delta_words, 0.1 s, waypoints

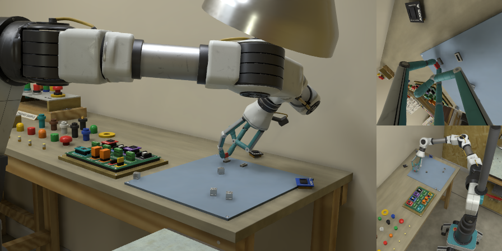R 122 397 1384, -44 80 40, -29 30 -91, 38, tips 0 -17 200, -38 -22 122, -13 7 200. Base. Camera 418, 0 22 98, 100 -2 0

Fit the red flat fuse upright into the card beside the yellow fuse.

R right 4 down 4 near 2 tipaway 4 tipleft 8 close 15t500508498i500500500m507491497 B500500500
